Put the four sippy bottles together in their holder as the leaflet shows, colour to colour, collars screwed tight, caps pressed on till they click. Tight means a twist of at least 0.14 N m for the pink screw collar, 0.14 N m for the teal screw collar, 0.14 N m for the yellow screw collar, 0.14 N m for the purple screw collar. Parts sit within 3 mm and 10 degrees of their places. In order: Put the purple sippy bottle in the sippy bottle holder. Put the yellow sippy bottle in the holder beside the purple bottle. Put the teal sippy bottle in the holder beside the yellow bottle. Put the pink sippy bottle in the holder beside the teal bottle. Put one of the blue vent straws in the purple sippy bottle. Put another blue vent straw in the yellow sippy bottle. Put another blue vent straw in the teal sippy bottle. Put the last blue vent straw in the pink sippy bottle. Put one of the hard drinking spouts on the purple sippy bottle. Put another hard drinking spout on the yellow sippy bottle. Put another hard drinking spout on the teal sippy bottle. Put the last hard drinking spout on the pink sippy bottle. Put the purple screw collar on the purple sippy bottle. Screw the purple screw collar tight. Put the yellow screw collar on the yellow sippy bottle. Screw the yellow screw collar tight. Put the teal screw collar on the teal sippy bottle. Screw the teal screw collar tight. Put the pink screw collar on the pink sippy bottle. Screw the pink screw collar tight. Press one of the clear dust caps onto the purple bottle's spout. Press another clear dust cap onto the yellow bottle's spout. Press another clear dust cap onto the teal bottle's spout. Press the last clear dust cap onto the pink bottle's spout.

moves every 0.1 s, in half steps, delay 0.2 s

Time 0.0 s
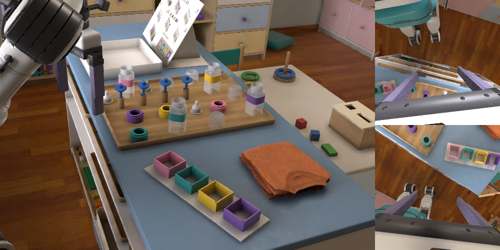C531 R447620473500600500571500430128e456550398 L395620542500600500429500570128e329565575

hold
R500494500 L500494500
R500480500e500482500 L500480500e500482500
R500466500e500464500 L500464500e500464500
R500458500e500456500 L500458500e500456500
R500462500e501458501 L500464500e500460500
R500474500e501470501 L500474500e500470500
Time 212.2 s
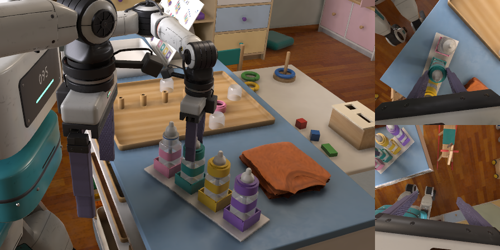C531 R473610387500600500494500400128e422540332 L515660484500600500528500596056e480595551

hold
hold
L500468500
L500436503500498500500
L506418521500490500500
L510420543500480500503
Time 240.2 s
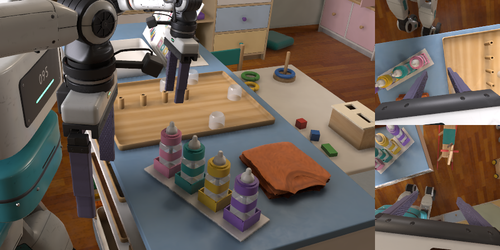C531 R473610387500600500494500400128e422540332 L500641527490599494456501590066e449591576

L501500547499462504500
L503500548497464503500
L504500547496464504500
L504500547496462504500
L504500547496462504500
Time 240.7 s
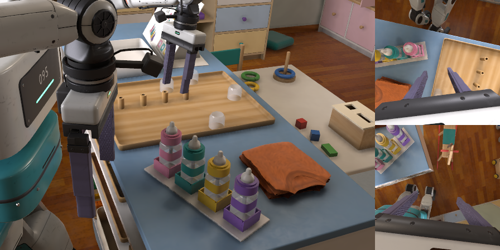C531 R473610387500600500494500400128e422540332 L500641538489599489430500571066e443592579

L504500547496462502500
L504500547496462502500
L504500547496462502500
L504500547496462502500
L504500547496462502500
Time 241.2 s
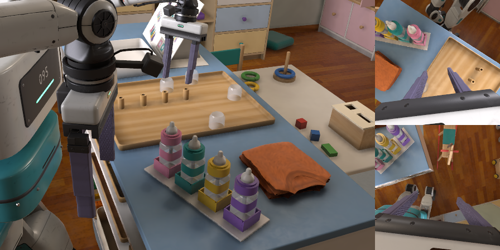C531 R473610387500600500494500400128e422540332 L502641551491598480409500541066e436593581

L504500549496462502500
L506500548494462500500
L506498548494462500500
L506498548496464499500
L507500549496464499500
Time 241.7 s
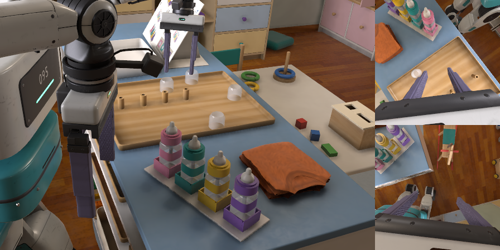C531 R473610387500600500494500400128e422540332 L503641564498596473400500506066e431593582

L507500549496462499500
L507500549496462499500
L506500548494462498500
L507500549496462496500
L507500549497462497500
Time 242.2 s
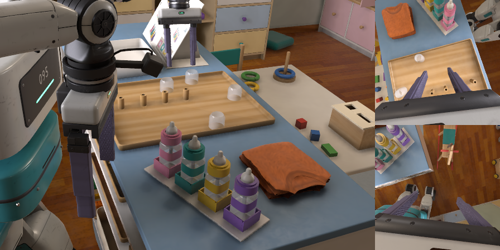C531 R473610387500600500494500400128e422540332 L505640577509595469404500471066e427593583

L507500549497462497500
L507500552496462496500
L508504555496462496500
L508508555496462496500
L508514555497462495500
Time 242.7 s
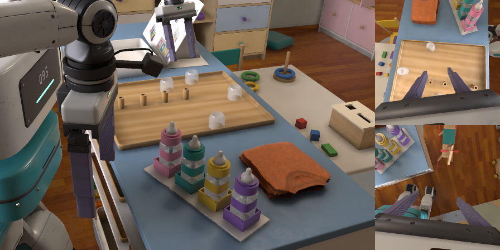C531 R473610387500600500494500400128e422540332 L506640591522593471421500439066e423594583

L506518556498462496500
L506522559498462496500
L508526560497462495500
L507530562498462493500
L507532565500460494500
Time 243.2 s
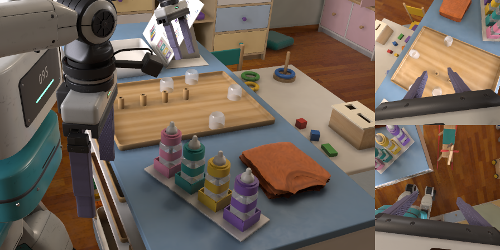C531 R473610387500600500494500400128e422540332 L508644606535591478448500415066e421594583

L507536565500460494500
L507542565500462494500
L507544568500462494500
L507546570501462493500
L506550569501462493500
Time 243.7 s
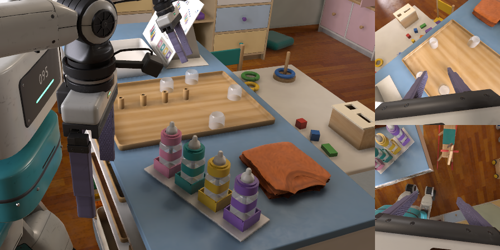C531 R473610387500600500494500400128e422540332 L510654624546588491482499402066e420594583

L504546562501466496500
L503538551503474497500
L502522528503484497500
L499506510
hold
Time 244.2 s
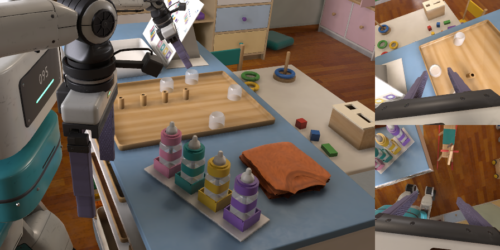C531 R473610387500600500494500400128e422540332 L511667642550586507515500401066e426596583

hold
L521512503
L539526505
L531542504
L511552502
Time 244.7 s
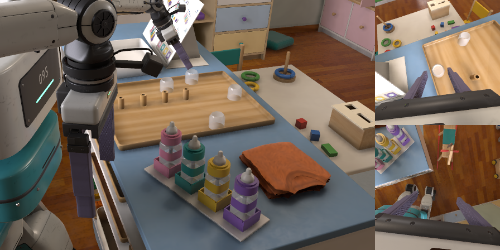C531 R472610387500600500494500400128e422540332 L513668643551586509516500401066e428597583

L501546501
L500534503
L500518500
L500506500
hold
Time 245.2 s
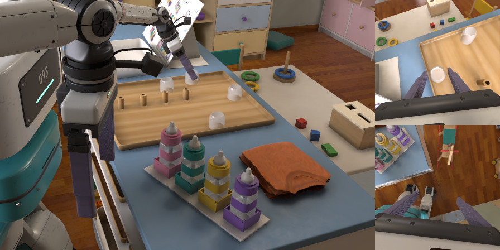C531 R473610387500600500494500400128e422540332 L517679643551586508516500401066e438602580

L500500500500500500482
hold
hold
hold
hold
hold
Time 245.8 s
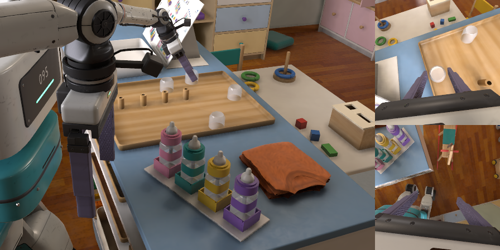C531 R473610387500600500494500400128e422540332 L517680643551586509516500401060e438602580

hold
hold
L500468500500500500497
L501434499
L498408496
L501396490
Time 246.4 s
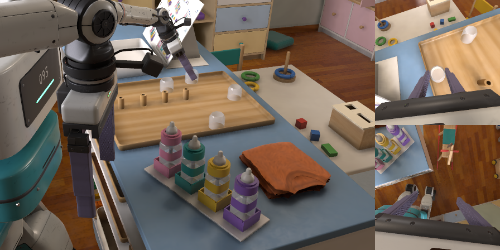C531 R473610387500600500494500400128e422540332 L517675643551586509516500401050e435599581

L500392484
L501394477499502501500
L502400462
L504412442500504500500
L502438419
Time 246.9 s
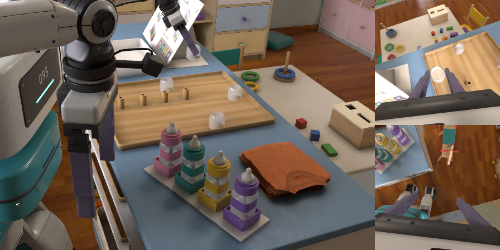C531 R473610387500600500494500400128e422540332 L517650640551586508516500401049e428594583

L504466402499506499500
L505486392
L506498388497506500500e463504502
L506502385499508501500e473506500
L506504385497508500500e480504501
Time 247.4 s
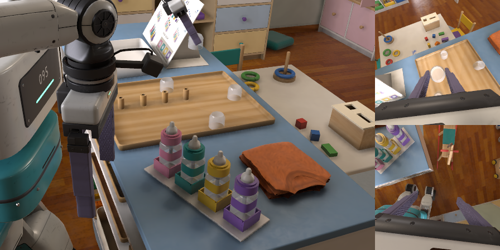C531 R473610387500600500494500400128e422540332 L518635615551585507513501401049e414594583

L505504386497508500500e489500501
L505504386e496500502
L505504386499506501500e507500501
L505502386499508501500e514500502
L505500386497508500500e523500501
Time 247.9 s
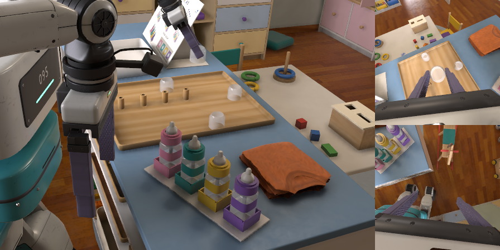C531 R473610387500600500494500400128e422540332 L519635584552585505507501400049e412594583

L505500386497506500500
L505502389499506501500
L505502389499506501500
L505500389497506500500
L503500388497506500500
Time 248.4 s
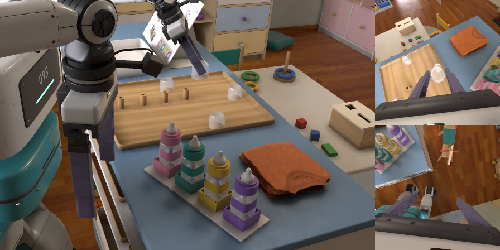C531 R473610387500600500494500400128e422540332 L521635554551586502502501400049e421594583

L503500388500506500500
L505500389500506500500
L505502389500506500500e588490473
L505502389499506501500e591486466
L506498388497506500500e594488458
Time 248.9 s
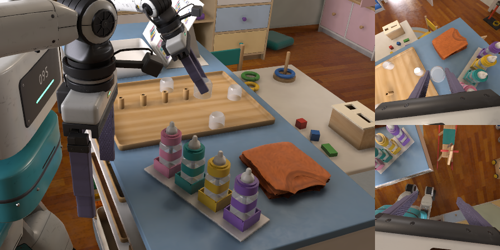C531 R473610387500600500494500400128e422539332 L522635523552586499497500400049e442593579

L503500388500506500500e596492449
L503502388500506500500e597492436
L505504389499506499500e589492429
L505504389499506499500e583488421
L505504389
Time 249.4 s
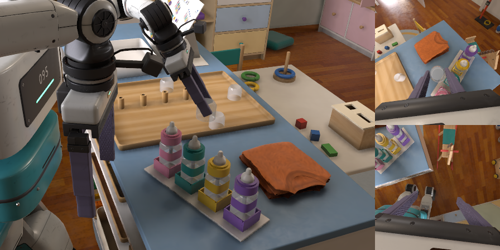C531 R473610387500600500494500400128e422540332 L523636492551586496492500400049e468590564

L505506389500504500500
L502508392500506500500
L501508405
L502506422497504500500
L503502454
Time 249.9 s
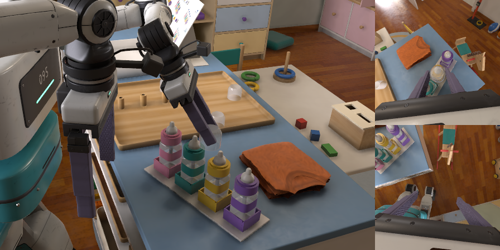C531 R473610387500600500494500400128e422540332 L524637465551586494488501401049e484588544

hold
hold
hold
hold
hold
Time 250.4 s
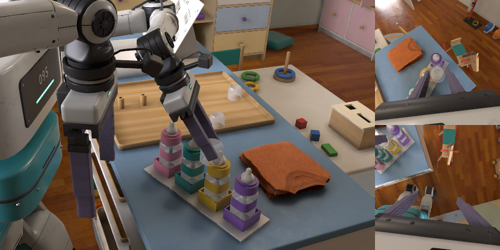C531 R473610387500600500494500400128e422540332 L524638455551586493486500401049e489588534

hold
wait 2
L527500497
L555502492
L573504490e507500480
L582506489501500499500e508498475
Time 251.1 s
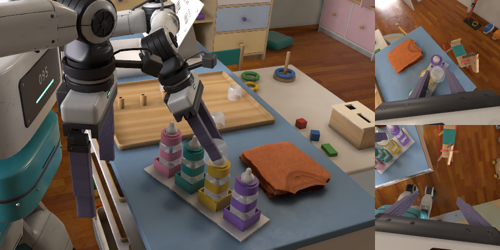C531 R473610387500600500494500400128e422540332 L530638454551586493486500401049e489589533

L570518490
L552534493
L528540495
L508540499
L501532501
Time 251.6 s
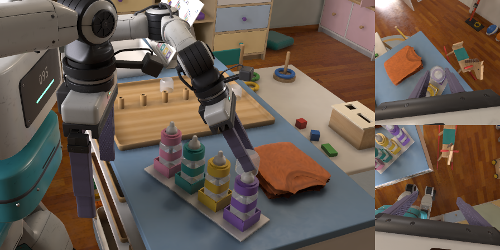C531 R473610387500600500494500400128e422540332 L546644452551586493486500401049e491592528

L501520501
L500508500
hold
hold
hold
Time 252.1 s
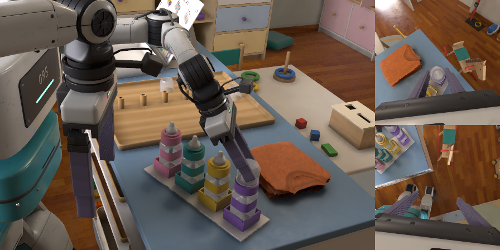C531 R473610387500600500494500400128e422540332 L546649452551586493486500401051e491594529

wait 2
L500504500500500500490
L500510500
L500516500
L500522500
L500524500500500503500
L500520500
